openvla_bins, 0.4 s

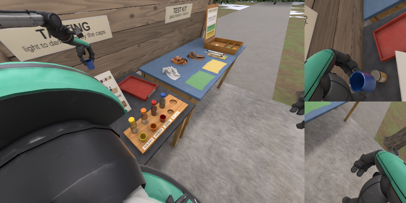R 458 48 313, 2 69 73, 60 -59 54, 50, tips 15 14 124, 24 79 125, 6 79 126, -10 40 66, -21 39 59. L -370 -230 584, -13 70 71, -26 66 -70, 32, tips 15 -23 124, 23 -72 125, 6 -69 125, -10 -43 56, -22 -42 51. Base. Head 45 45. Camera 584, -3 -69 -72

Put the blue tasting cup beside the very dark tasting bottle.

128 128 128 128 128 128 134 128 128 128 128 128 128 128 128 128 128 128 128 128 128 128 191 132 115 130 156 158 46 128 128 128 128 128 128 128 128 128 128 128 128 128 128 128 128 128 128 128 128
